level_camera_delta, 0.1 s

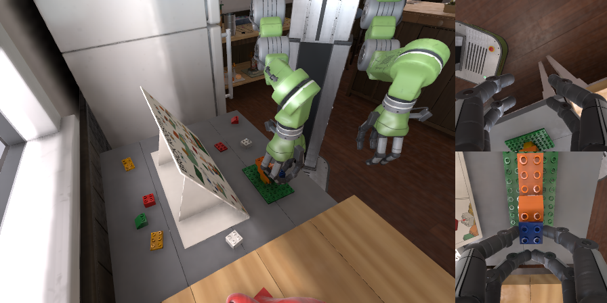R 126 472 423, -1 100 0, 89 1 45, 26, tips 18 -21 147, 18 21 146, -18 6 142, -18 -6 142. L 384 440 469, 1 100 3, -4 3 -100, 46, tips 19 31 147, 18 -31 147, -18 -30 146, -18 31 146. Base. Camera 559, -3 66 75, 100 5 0

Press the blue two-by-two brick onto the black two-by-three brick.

R500501500500500500485t500514495i500480493m500495498r500504498 L500500500500500500499t500500500i500499500m500500500r500500500
